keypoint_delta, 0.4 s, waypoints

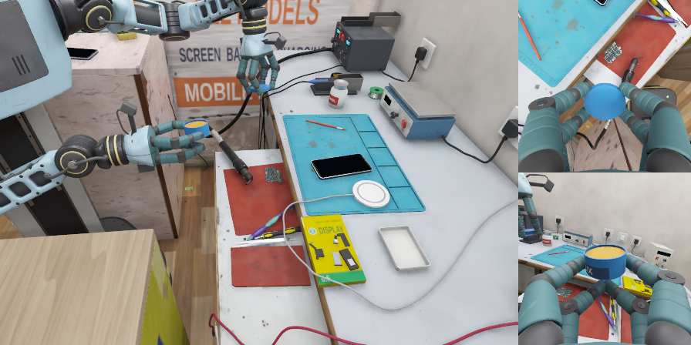R -112 386 510, 97 -2 25, 24 -24 -94, 39, tips 18 -26 130, 19 29 131, -19 5 130, -19 -4 130. L 18 402 773, 14 97 -21, -66 -7 -75, 34, tips 19 25 130, 19 -25 131, -19 -26 131, -19 26 131. Camera 637, 3 68 73, 100 -4 0

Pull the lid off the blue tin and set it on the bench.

R497497507504496486498524512t500538481i499445459m500456452r500544452 L562548573500508537470503522t499485495i501524491m501525491r501475491
